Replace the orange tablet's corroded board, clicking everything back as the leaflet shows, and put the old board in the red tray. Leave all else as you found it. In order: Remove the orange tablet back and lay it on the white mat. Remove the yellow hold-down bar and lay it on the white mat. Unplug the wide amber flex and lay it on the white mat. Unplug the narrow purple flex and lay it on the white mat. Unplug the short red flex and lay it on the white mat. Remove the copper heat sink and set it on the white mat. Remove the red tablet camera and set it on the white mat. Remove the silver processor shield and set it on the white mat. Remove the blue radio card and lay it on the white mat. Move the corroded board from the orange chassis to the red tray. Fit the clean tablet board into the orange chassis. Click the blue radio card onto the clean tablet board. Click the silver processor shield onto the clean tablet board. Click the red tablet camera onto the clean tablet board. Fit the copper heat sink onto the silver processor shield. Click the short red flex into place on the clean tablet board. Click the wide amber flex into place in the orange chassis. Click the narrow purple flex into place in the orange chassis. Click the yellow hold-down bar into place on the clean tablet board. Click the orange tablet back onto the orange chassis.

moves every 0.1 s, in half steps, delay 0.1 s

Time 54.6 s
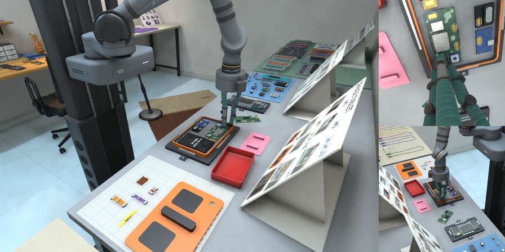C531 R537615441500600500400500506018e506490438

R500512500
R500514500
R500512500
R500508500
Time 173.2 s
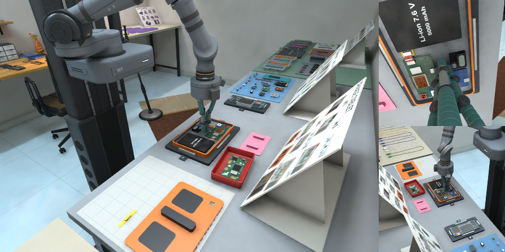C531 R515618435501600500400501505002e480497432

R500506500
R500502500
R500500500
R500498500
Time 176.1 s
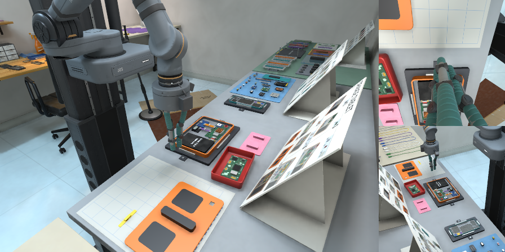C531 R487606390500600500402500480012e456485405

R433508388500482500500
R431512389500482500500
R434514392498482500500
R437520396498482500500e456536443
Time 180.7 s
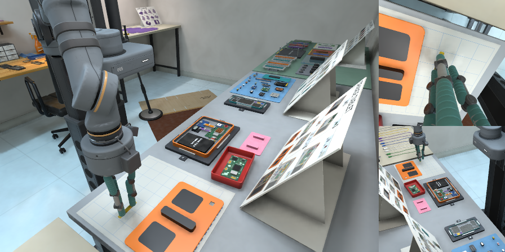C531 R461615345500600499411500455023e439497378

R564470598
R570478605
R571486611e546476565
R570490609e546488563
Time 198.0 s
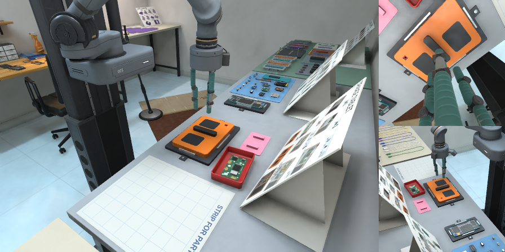C531 R514591427499600502445501416044e470478427

hold
hold
hold
hold
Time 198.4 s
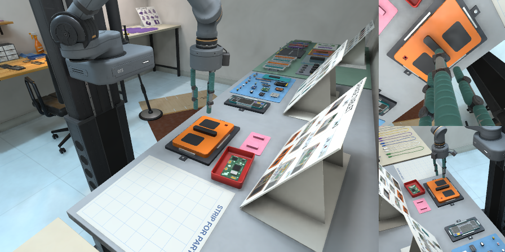C531 R514591427499600502445501416044e470478427

done
